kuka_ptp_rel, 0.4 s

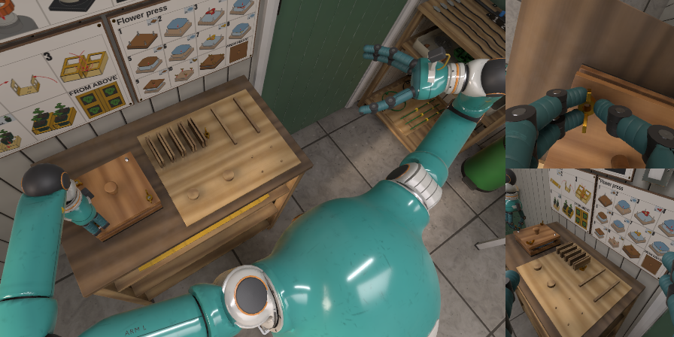R joints 48 86 63 137 -61 81 -68, 317 -217 390, 66 67 -34, 74 -65 15, 126, tips 0 -75 146, 12 74 147, -12 74 147. L joints 128 108 -96 107 -74 89 44, 438 439 96, -4 -1 -100, 94 34 -4, 6, tips 0 12 145, 12 -10 147, -12 -11 146. Torso joints 349. Base. Camera 83 292 892, 32 -31 -89, -54 -84 10

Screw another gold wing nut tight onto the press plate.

L: PTP_REL {A1 -0.94, A2 -0.04, A3 -0.38, A4 0.27, A5 -0.35, A6 -1.29, A7 -0.27}
L: GRIP(0.0)
